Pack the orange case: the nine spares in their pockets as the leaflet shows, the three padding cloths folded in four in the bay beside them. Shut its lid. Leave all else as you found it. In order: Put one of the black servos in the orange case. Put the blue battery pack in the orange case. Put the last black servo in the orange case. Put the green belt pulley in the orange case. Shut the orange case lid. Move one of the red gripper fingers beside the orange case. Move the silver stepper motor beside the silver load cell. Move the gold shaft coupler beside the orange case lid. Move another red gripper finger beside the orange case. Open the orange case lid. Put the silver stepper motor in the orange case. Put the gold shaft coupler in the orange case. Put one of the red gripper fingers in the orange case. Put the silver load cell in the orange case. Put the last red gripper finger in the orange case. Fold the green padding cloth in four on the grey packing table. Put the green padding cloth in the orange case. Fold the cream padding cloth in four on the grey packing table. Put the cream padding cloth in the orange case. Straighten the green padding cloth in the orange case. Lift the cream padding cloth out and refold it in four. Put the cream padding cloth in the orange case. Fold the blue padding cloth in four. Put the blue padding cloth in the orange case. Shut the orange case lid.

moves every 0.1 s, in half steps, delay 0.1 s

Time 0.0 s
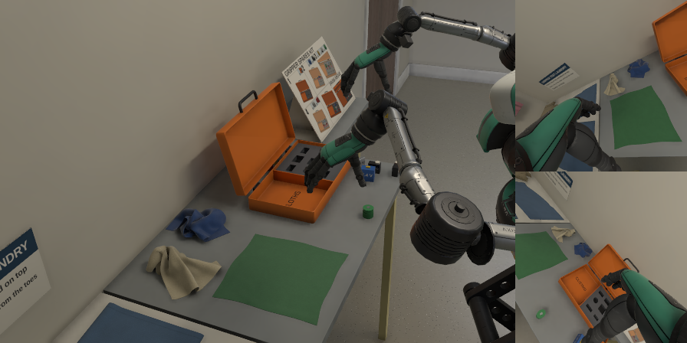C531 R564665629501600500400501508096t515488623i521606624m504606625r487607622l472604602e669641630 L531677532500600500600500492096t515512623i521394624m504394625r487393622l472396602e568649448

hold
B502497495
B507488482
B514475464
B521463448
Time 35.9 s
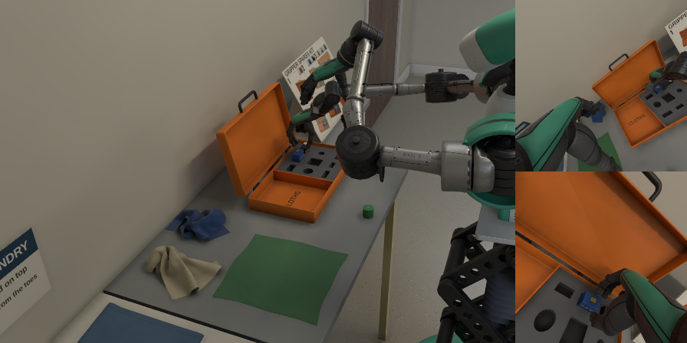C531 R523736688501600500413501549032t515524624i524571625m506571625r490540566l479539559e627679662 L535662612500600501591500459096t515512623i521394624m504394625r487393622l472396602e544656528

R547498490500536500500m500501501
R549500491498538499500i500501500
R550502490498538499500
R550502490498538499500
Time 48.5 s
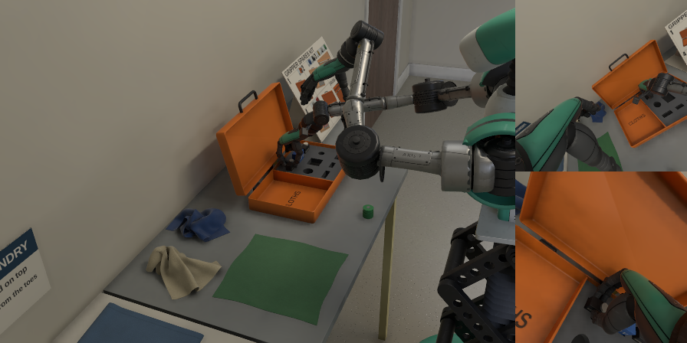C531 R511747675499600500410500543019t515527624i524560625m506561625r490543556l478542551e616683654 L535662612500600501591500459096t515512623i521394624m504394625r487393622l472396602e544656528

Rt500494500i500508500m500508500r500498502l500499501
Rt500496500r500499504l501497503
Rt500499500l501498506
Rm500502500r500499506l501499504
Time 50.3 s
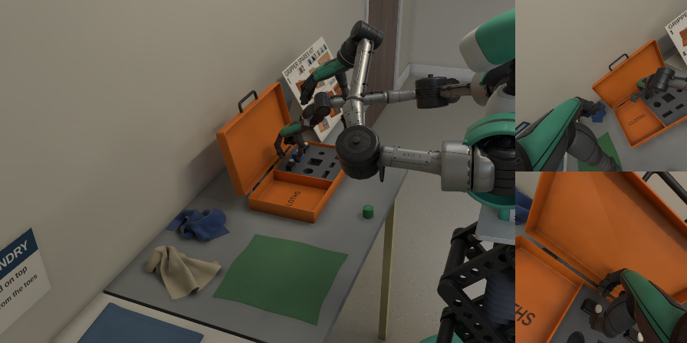C531 R512739673499600499409500541042t515519624i524576625m506576625r490540566l479540559e619680657 L535662612500600501591500459096t515512623i521394624m504394625r487393622l472396602e544656528

R555492441501482498500
R558496434498480499500
R563500428498478499500e556498526
R563500428498478499500e553494524
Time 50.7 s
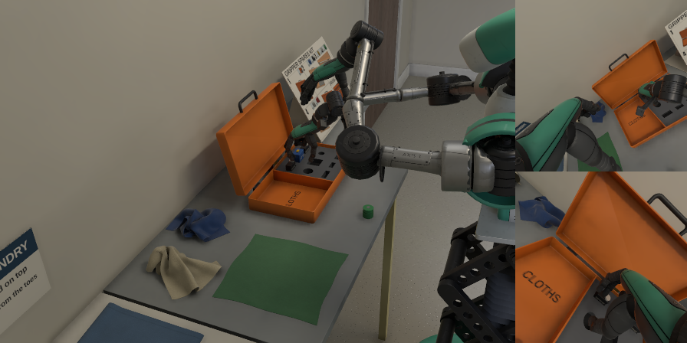C531 R522736662499600500405500531045t515517624i524577625m506577625r490540566l479540559e630682663 L535662612500600501591500459096t515512623i521394624m504394625r487393622l472396602e544656528

R565500429500478497500
R565502429500480497500
R563502428498480499500
R563502428498478499500
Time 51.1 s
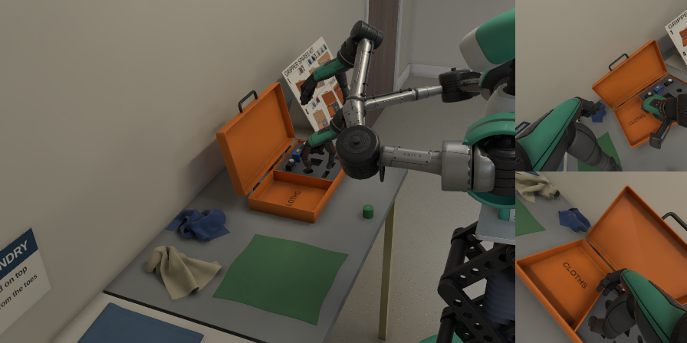C531 R535736647500600500401500517045t515517624i524577625m506577625r490540566l479540559e640681667 L535662612500600501591500459096t515512623i521394624m504394625r487393622l472396602e544656528

R562500429500478497500
R562500429500478497500
R563502428498478499500
R563502428498478499500
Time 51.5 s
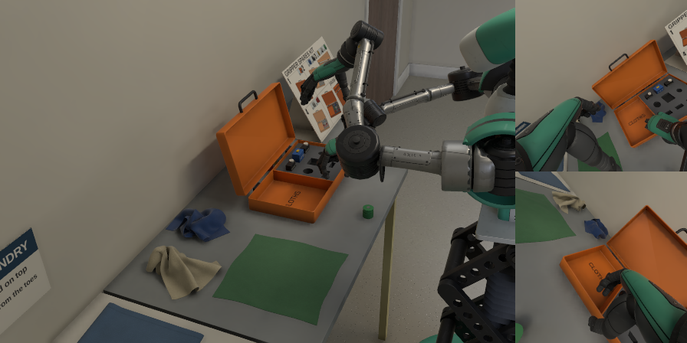C531 R547736633501600500400501502045t515517624i524577625m506577625r490540566l479540559e648680669 L535662612500600501591500459096t515512623i521394624m504394625r487393622l472396602e544656528

R562504432498480499500e523492506
R557506435500482497500
R549510445500486497500
R540516453498490499500
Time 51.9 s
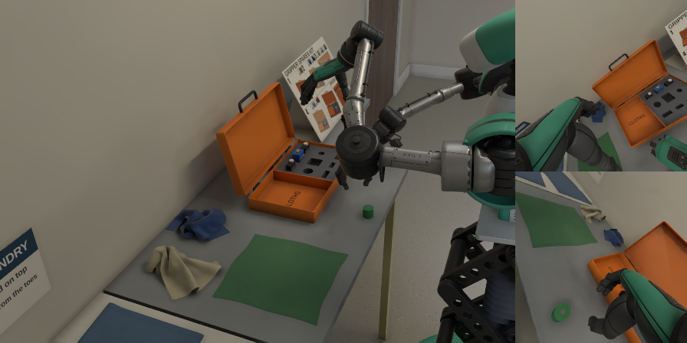C531 R559736619501600500401501488045t515517624i524577625m506577625r490540566l479540559e653679670 L535662612500600501591500459096t515512623i521394624m504394625r487393622l472396602e544656528

R530522465500494500500
R519524474
R513520485
R508514491
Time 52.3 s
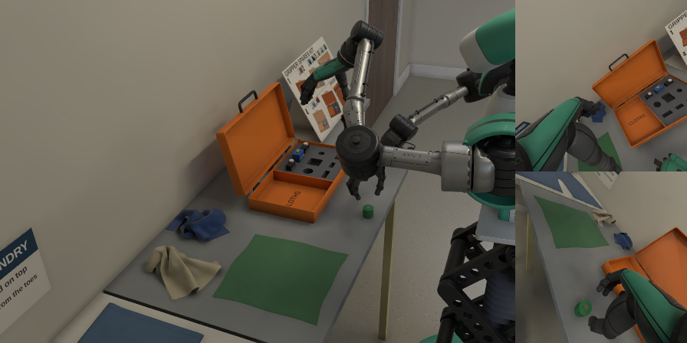C531 R566740611501600500401501483045t515517624i524577625m506577625r490540566l479540559e655682669 L535662612500600501591500459096t515512623i521394624m504394625r487393622l472396602e544656528

R504506495
hold
hold
R500504500
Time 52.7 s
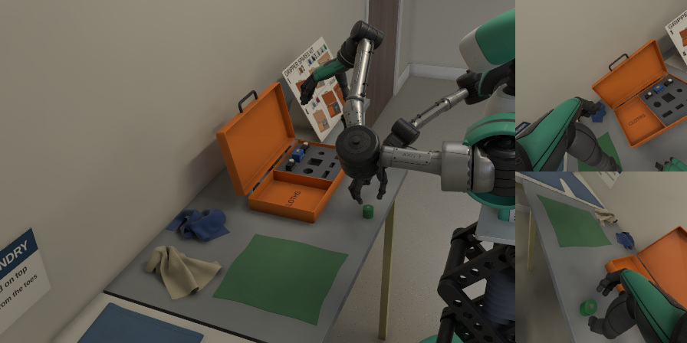C531 R567742610502600500401501483045t515517624i524577625m506577625r490540566l479540559e655683669 L535662612500600501591500459096t515512623i521394624m504394625r487393622l472396602e544656528

R500510500
R500520500
R497526500
R497532500
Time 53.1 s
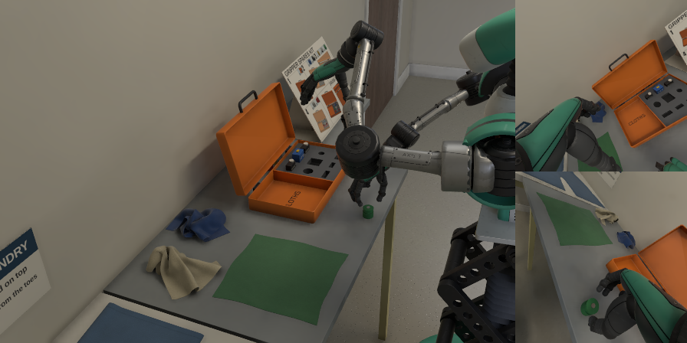C531 R567745610501600500401501483045t515517624i524577625m506577625r490540566l479540559e655683669 L535662612500600501591500459096t515512623i521394624m504394625r487393622l472396602e544656528

R497532500
R499524502
R499516502
hold
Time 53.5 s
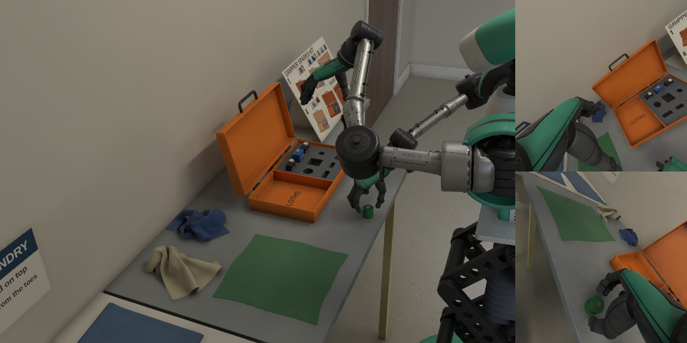C531 R566750610502600500401502483045t515517624i524577625m506577625r490540566l479540559e655686667 L535662612500600501591500459096t515512623i521394624m504394625r487393622l472396602e544656528

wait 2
Rt500503500i500498500m500497500
Rt500505500i500496500m500495500
Ri500496500
Rt500504500i500496500m500495500
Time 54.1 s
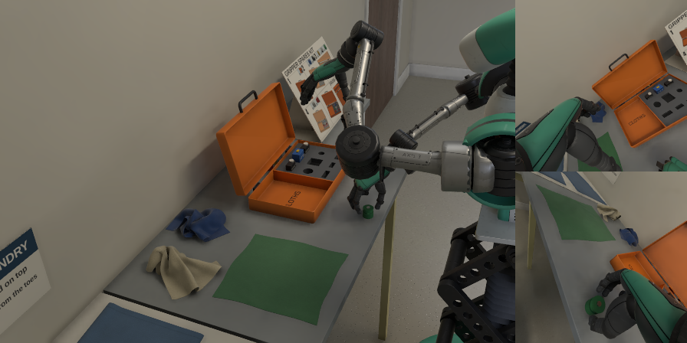C531 R566751610501600500401501483041t515519624i524575625m506575625r490540566l479540559e655686667 L535662612500600501591500459096t515512623i521394624m504394625r487393622l472396602e544656528

Rt500503500i500496500m500495500
Rt500503500i500496500m500495500
Rt500503500i500496500m500495500
Rt500503500i500496500m500495500
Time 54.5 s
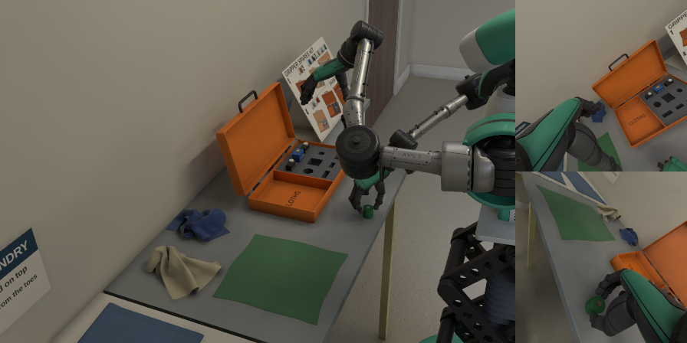C531 R566751610501600500401501483031t515523624i524570625m506569625r490540566l479540559e655686667 L535662612500600501591500459096t515512623i521394624m504394625r487393622l472396602e544656528

Rt500504500i500496500m500495500
Rt500499500i500496500m500500499
Ri500498500m500501500
Rt500506499m500497499r500500499
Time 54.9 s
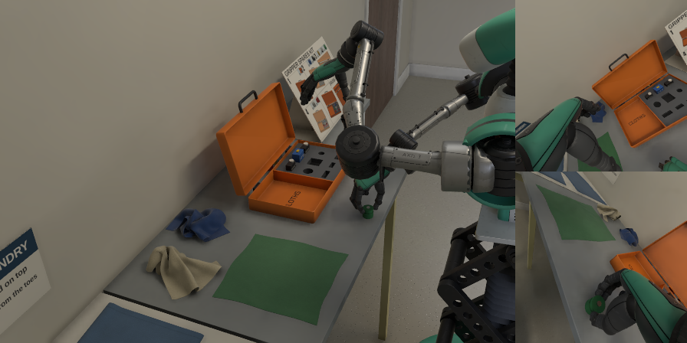C531 R566751610501600500401501483027t515524624i524566625m506565626r490540566l479540559e655686667 L535662612500600501591500459096t515512623i521394624m504394625r487393622l472396602e544656528

Rt501513497i499497499m500494498r500500497l500500498
Rt501510498i499498499m500495498
Rt501509498i499497499m500495498r500500497l501500497
Ri500496499r500500497
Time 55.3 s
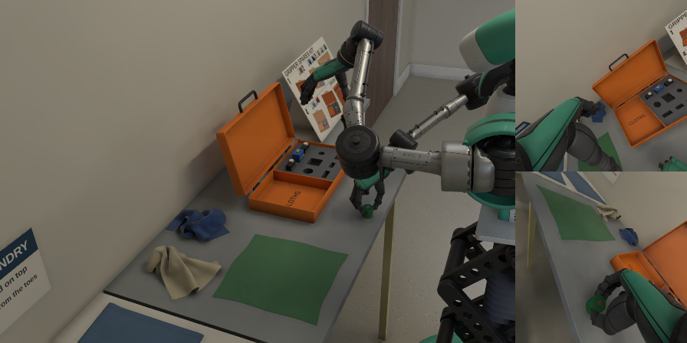C531 R566751610501600500401501483024t515526624i524566625m506565625r490540564l479540558e655686667 L535662612500600501591500459096t515512623i521394624m504394625r487393622l472396602e544656528

Rt500509498m500495499r500500497l501500498
Rr500500497l500500498
Rt500510498i499495499m500494498r500500497l500500498
Rl500500498
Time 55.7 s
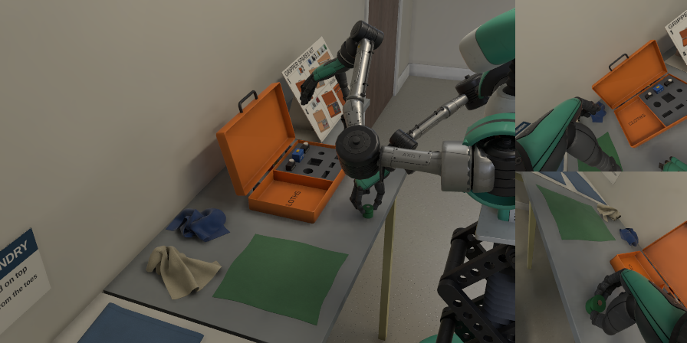C531 R566751610501600500401501483024t515526624i524566625m506565625r490540561l479540555e655686667 L535662612500600501591500459096t515512623i521394624m504394625r487393622l472396602e544656528

Rt501511498r500501497l500501498
Rm499494498l500501498
R501496498i499495499l500501498
R501488498m500493498r499501499
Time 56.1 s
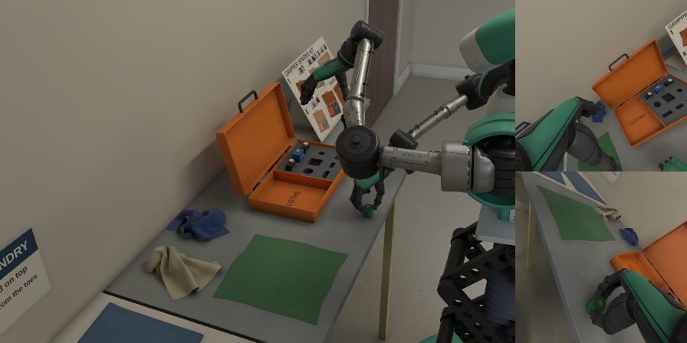C531 R566751610501600500401501483023t515527624i524565625m506564625r491541558l479541553e655686667 L535662612500600501591500459096t515512623i521394624m504394625r487393622l472396602e544656528

R500476500t501511498m500493498l500501499
R502462501t500512497r499501499
R499452504r500502499
R493448512500502500500
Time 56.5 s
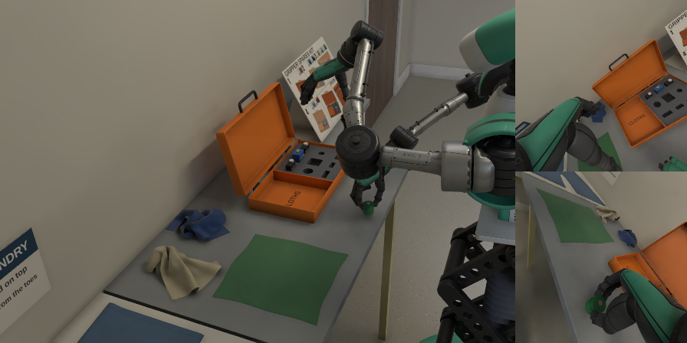C531 R566747610501600500401501483023t516527624i523565625m506564625r490542557l478542551e655685668 L535662612500600501591500459096t515512623i521394624m504394625r487393622l472396602e544656528

R482454524500506500500t501513497i499494498m500493497
R471466541500512500500
R461480556500516500500e492482506
R451490568499518502500
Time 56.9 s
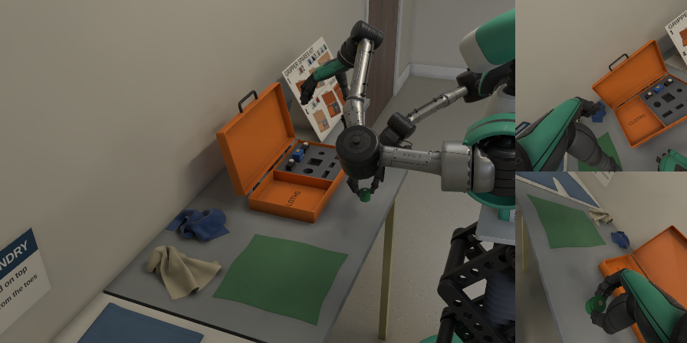C531 R563738615501600500401501487022t515527624i523565625m506564625r490543556l478542551e655681669 L535662612500600501591501459096t515512623i521394624m504394625r487393622l472396602e544656528

R444496576499520502500
R442498579499522502500
R442498579502522501500
R442498579502522501500
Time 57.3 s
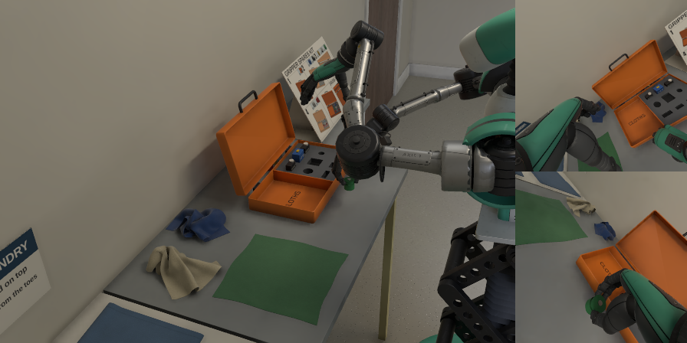C531 R553737630501600499400501501022t515527624i523565625m506564625r490543556l478542551e652680670 L535662612500600501591501459096t515512623i521394624m504394625r487393622l472396602e544656528

R444498579500522503500
R444498579499522502500
R444498579500522503500
R443500577502522501500e461500491
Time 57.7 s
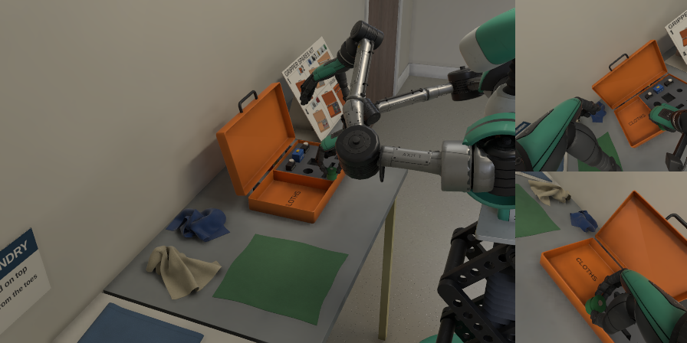C531 R541737646500600499401500516022t515527624i523565625m506564625r490543556l478542551e646681669 L535662612500600501591501459096t515512623i521394624m504394625r487393622l472396602e544656528

R447504573502522501500e459500489
R451506568502518501500
R461512556502514501500
R471516541502510501500
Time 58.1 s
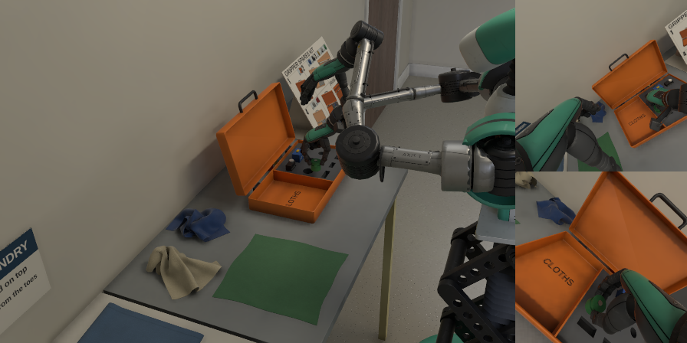C531 R530738661500600499405500530022t515527624i523565625m506564625r490543556l478542551e638681666 L535662612500600501591501459096t515512623i521394624m504394625r487393622l472396602e544656528

R481518526
R488514514
R495510506
hold
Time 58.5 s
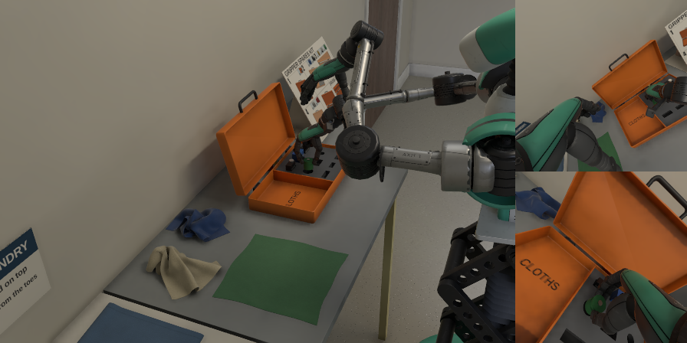C531 R526741667499600499406500534022t515527624i523565625m506564625r490543556l478542551e634682664 L535662612500600501591501459096t515512623i521394624m504394625r487393622l472396602e544656528

hold
hold
hold
hold
R501502498503500500500
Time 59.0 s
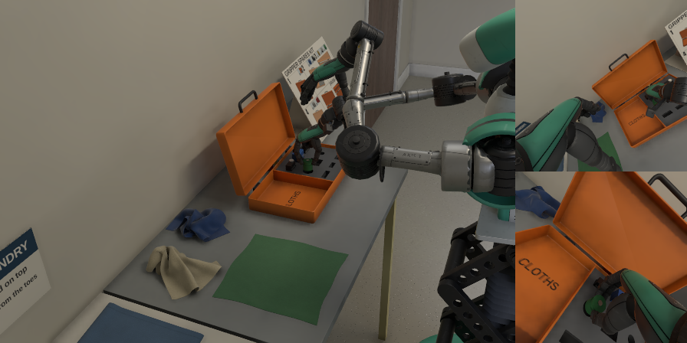C531 R526742668499600499406499534022t515527624i523565625m506564625r490543556l478542551e633682664 L535662612500600501591500459096t515512623i521394624m504394625r487393622l472396602e544656528

R501506498
R501510498504500498500
R500510500504500498500
R500510500
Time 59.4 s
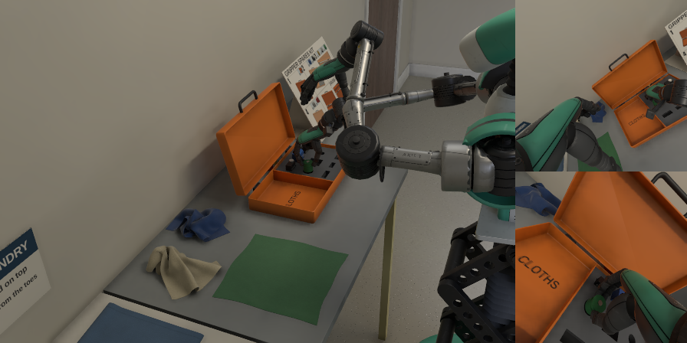C531 R526744667500600502406499534022t515527624i523565625m506564625r490543556l478542551e633683664 L535662612500600501591500459096t515512623i521394624m504394625r487393622l472396602e544656528

R500510500t500513497i500495499m500492497
R500512500
R500512500
R500512500
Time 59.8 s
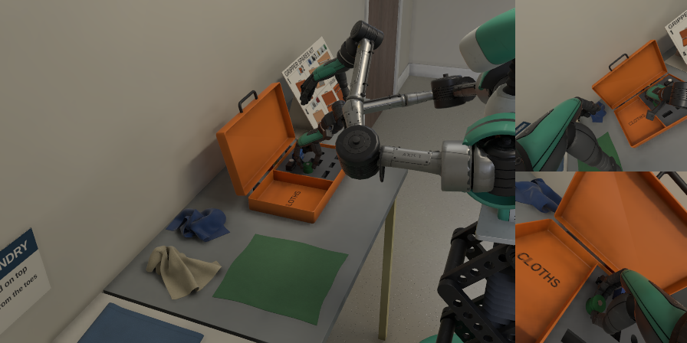C531 R526746668500600502406499534022t515527624i524565625m507564625r490543556l478542551e633684663 L535662612500600501591500459096t515512623i521394624m504394625r487393622l472396602e544656528

R501510498
R501510498
R500506500
hold
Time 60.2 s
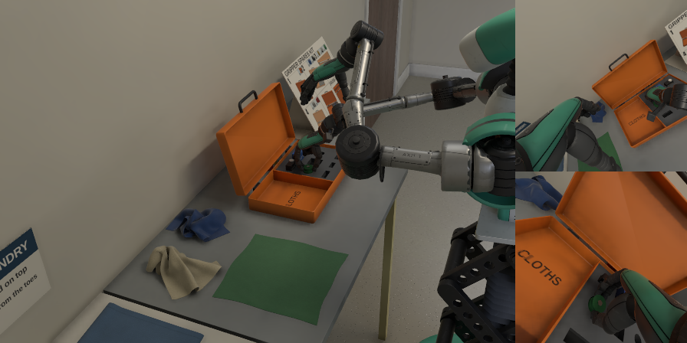C531 R526748668500600502406499534022t515527624i524565625m507564625r490543556l478542551e633685663 L535662612500600501591500459096t515512623i521394624m504394625r487393622l472396602e544656528

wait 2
R500502500t500509498i499497499m499495498
Rt500502500i500499500m500499500
Rt500499500i500501500m500501500
Rt500498500i500501500m501502500
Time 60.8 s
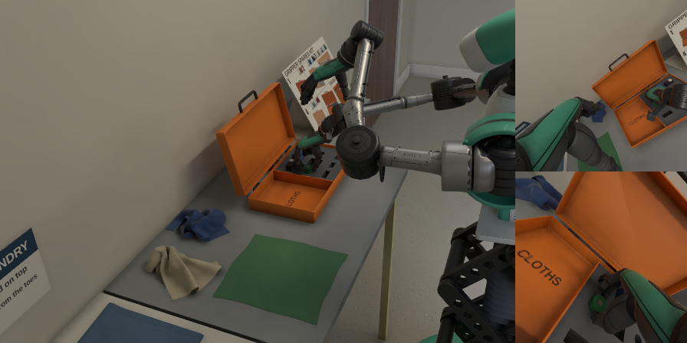C531 R526748668500600502406499534023t515527624i524565625m506565626r490543556l478542551e632685663 L535662612500600501591501459096t515512623i521394624m504394625r487393622l472396602e544656528

Rt500498500i500502500m500502500
Rt500497500i500502500m500502500
Rt500492500i500507500m500508500r500499502l500499501
Rt500489500i500507500m500509499r500497503l500500503
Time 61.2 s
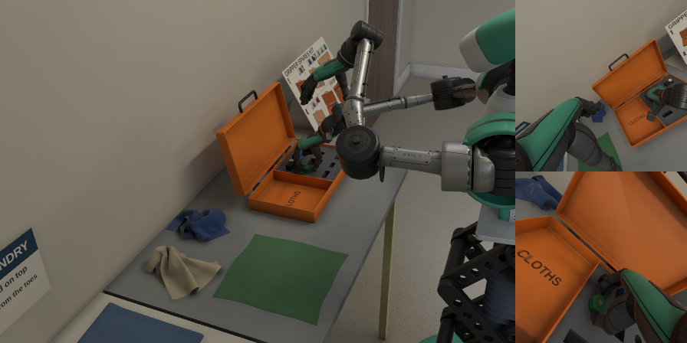C531 R526748668500600502406499534027t515526624i524568625m507567626r490543556l478542551e632685663 L535662612500600501591500459096t515512623i521394624m504394625r487393622l472396602e544656528

Rt501489500r500499505l500499503
Rt501491500m500503500r500499503l501498506
Rr500500502
Rr500501504l500500503
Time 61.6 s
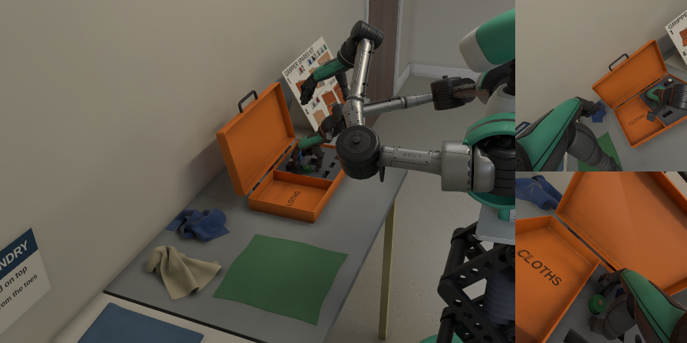C531 R526748668500600502406499534045t515516624i524575625m507576625r490541561l478540556e632685663 L535662612500600501591500459096t515512623i521394624m504394625r487393622l472396602e544656528

Rt500497501r500500504l500500502
Rt500498501
Rt500499501
Rt500500501r500499501
R500496500r500499501 L498500496
R500488500t500501500 L498500490e494494485
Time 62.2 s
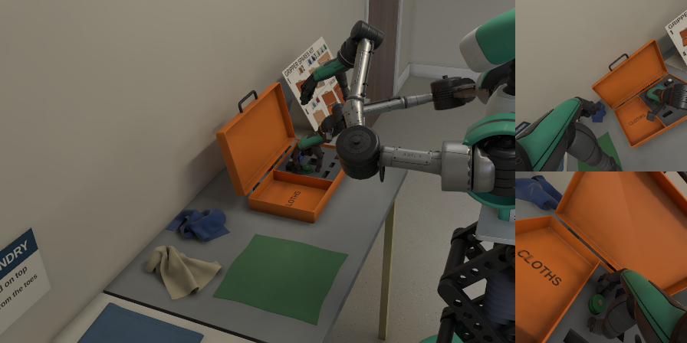C531 R526748668500600502406499534046t515515625i524575625m507576626r490541565l478539559e632685663 L535662612500600501591501459096t515512623i521394624m504394625r487393622l472396602e544656528

R500474500r500500501l500500501 L494500479e489486470
R500458500t500502499i500499500m500498500 L490500468e486480457
R500444497500500503500t500508500i500495500m500495500 L487502453e484480442
R497434497t499512500m500495500 L485506440e484476426
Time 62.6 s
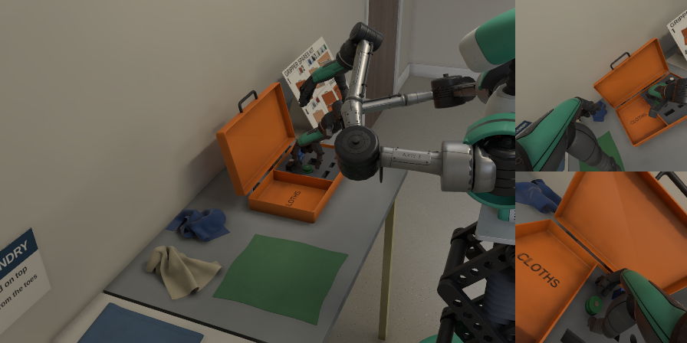C531 R526744668500600502406499534044t515516625i524575625m507575626r490540566l478539560e633683664 L533663608500600501591501459096t515512623i521394624m504394625r487393622l472396602e542654523

R494434498502502504500i500495500m500494500 L484514429e485480415
R488434495504502508500t500505500i499495500m500494500 L483520423e490498413
R487438494504502511500t500502499i499498499m500498499 L484526419e494516414
R485438496504502511500i500499500m500499500 L484530416e501522412
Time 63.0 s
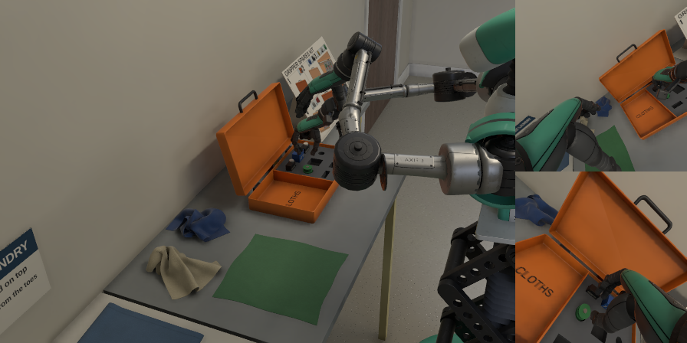C531 R524731667496600504406495535027t515527625i524568625m507568626r490540566l478539560e634679665 L530665595499600501591501459096t515512623i521394624m504394625r487393622l472396602e539651507

R487438497502504510500t500503499i500499500m500498499 L485530415498502499500e506526411
R485436496504504511500t501508499i500496500m499496499r500500498l501500498 L487530413e513524409
R487440494504504511500t501512497i499494499m499493498r500500497l501500497 L487532413e519522409
R484436494504502511500t500498501i500500501m500501501r500500499l501500499 L484528413
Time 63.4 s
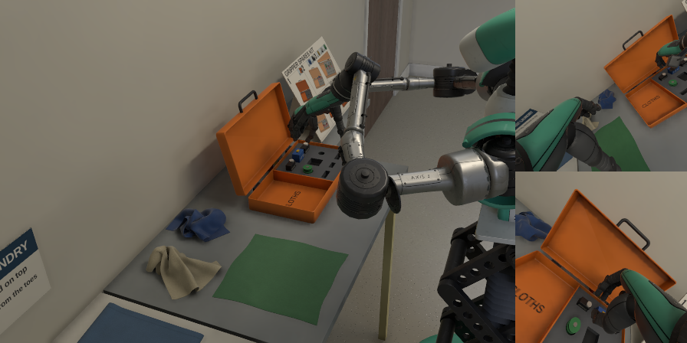C531 R521719667489599506408487537021t515530624i524566625m507565625r490540566l478539560e633677666 L527671578500600501591501458096t515512623i521394624m504394625r487393622l472396602e540656488

R485438496504502511500i500502500m500502501r500500502l500500501 L484532413
R484440494504502511500r500500502 L485532415
R485438496504504511500e490480502 L485530415
R485438496504504511500 L485530415498500499500
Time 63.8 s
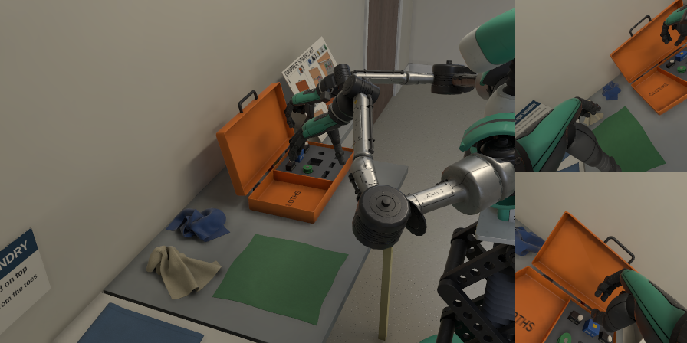C531 R517706666481598509410479538021t515529624i523565625m506565625r490540566l479539559e632674667 L524678560500600501591501458096t515512623i521394624m504394625r487393622l472396602e546659469

R485438496504504511500 L485530415
R484440494504502511500 L484530416
R478442498502502510500 L484530419
R470448501504502508500 L486528426500502500500
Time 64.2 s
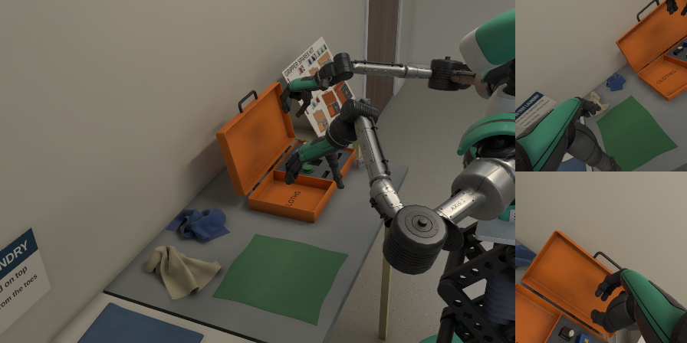C531 R514693665474596513413471539023t515528625i523566625m506566625r490540566l479539559e630671667 L520684543500600500591500458096t515512623i521394624m504394625r487393622l472396602e558659451

R456456505 L488526433
R443464509502500504500 L489524441
R439472511500500503500 L490522453
R443478512 L492518462
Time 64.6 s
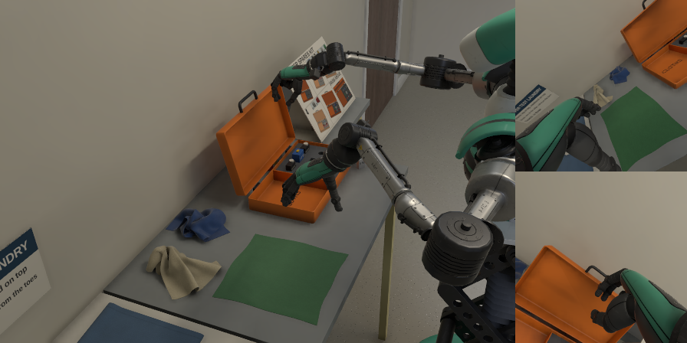C531 R505684666471595514414467540023t515528625i523566625m506566625r490540566l479539559e622668663 L518689529500600500590500457096t515512623i521394624m504394625r487393622l472396602e572654440

R455484510 L495514472
R468488507 L497510482
R483494504 L498504490
hold
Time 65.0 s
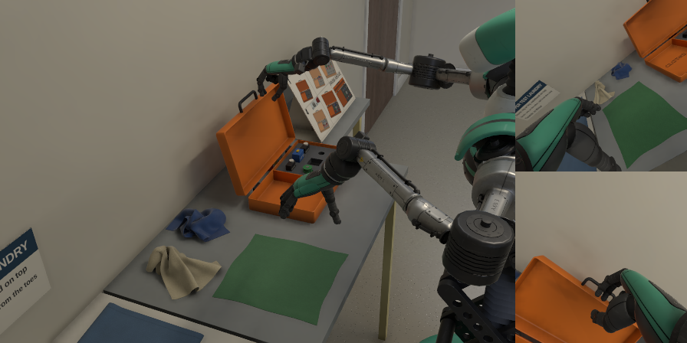C531 R496681668470594514414467540023t515528625i523566625m506566625r490540566l479539559e613665658 L516692523500600500590500457096t515512623i521394624m504394625r487393622l472396602e578651436

hold
hold
B501499500
B507497500
B516493499
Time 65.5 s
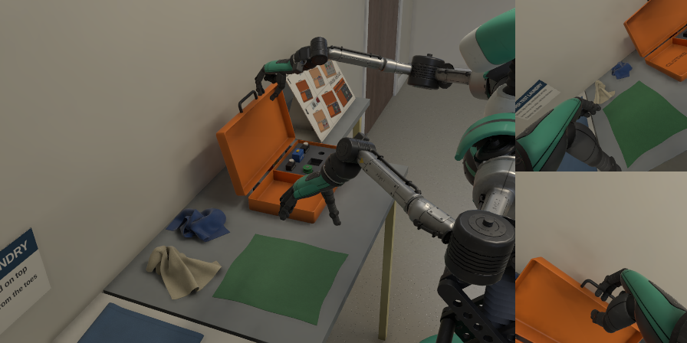C531 R495681668470594515415467540023t515528625i523566625m506566625r490540566l479539559e613665658 L516693522500600500590500457096t515512623i521394624m504394625r487393622l472396602e578651436

B525490498
R492508509 B530487498
B531486498
B528487498
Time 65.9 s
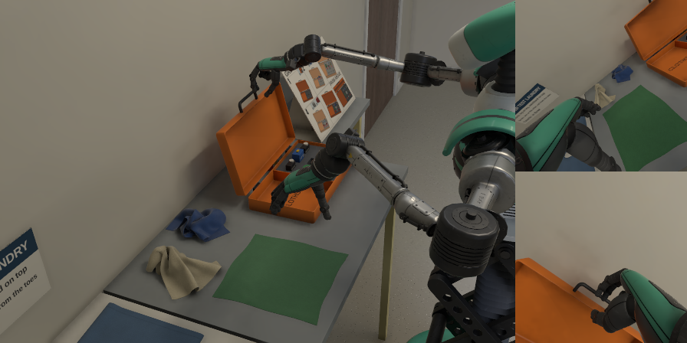C531 R489681676470594515415466540023t515528625i523566625m506566625r490540566l479539559e607665665 L510692530499600500590501457096t515512623i521394624m504394625r487393622l472396602e571651443

B522491498
B512495499
hold
hold
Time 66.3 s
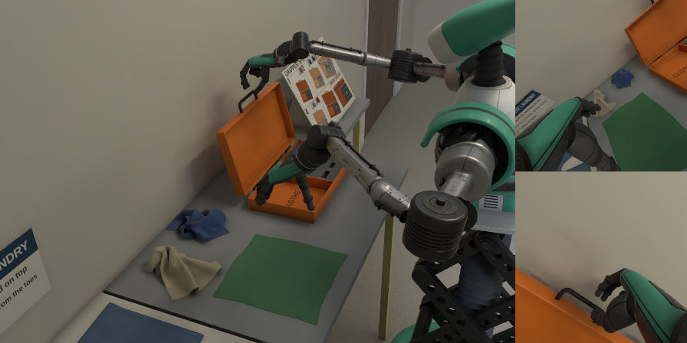C531 R483681685470594514415467541023t515528625i523566625m506566625r490540566l479539559e601665672 L503693539500600500590500456096t515512623i521394624m504394625r487393622l472396602e564651451

hold
hold
hold
R496506502
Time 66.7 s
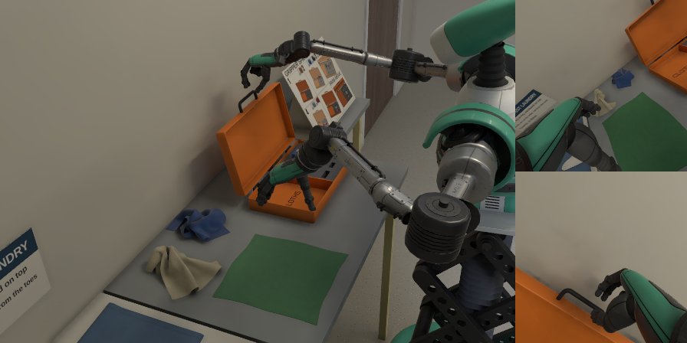C531 R483680684470594515415466540023t515528625i523566625m506566625r490540566l479539559e601665672 L504692538499600500590501456096t515512623i521394624m504394625r487393622l472396602e565651451

R496508499
R493516499
R489524501
R487530503
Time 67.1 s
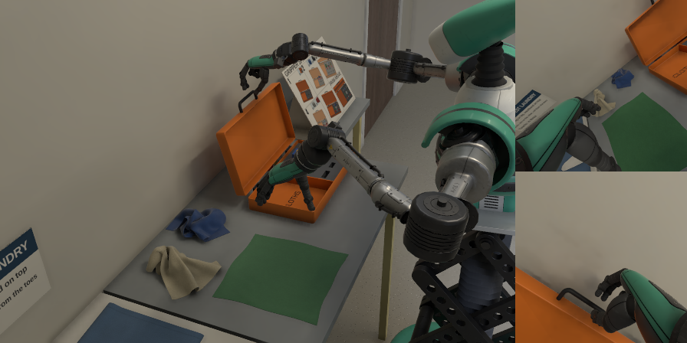C531 R482682684470594515415467540023t515528625i523566625m506566625r490540566l479539559e600665672 L503692538500600500590500456096t515512623i521394624m504394625r487393622l472396602e564651451

R486530504500498500500
R490522502
R493514499
R497506500
